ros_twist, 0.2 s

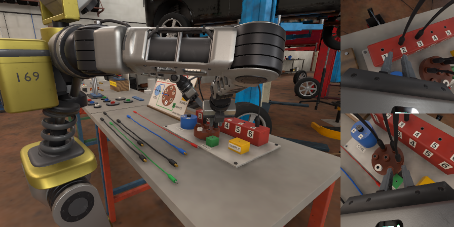R 497 -209 96, 49 42 -76, 68 -73 3, 24. L 627 -38 111, 52 -40 -76, -66 -75 -5, 24. Base. Camera -126 -638 355, 64 72 -28, 75 -67 -1

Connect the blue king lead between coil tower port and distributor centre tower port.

right_twist: {linear: {x: -0.098, y: 0.022, z: -0.013}, angular: {x: -0.78, y: 0.45, z: 0.30}}
right_gripper: {position: 0.024}
left_twist: {linear: {x: -0.130, y: 0.227, z: -0.019}, angular: {x: 0.89, y: 0.32, z: -0.46}}
left_gripper: {position: 0.024}
cmd_vel: {linear: {x: 0.000, y: 0.000}, angular: {z: 0.00}}
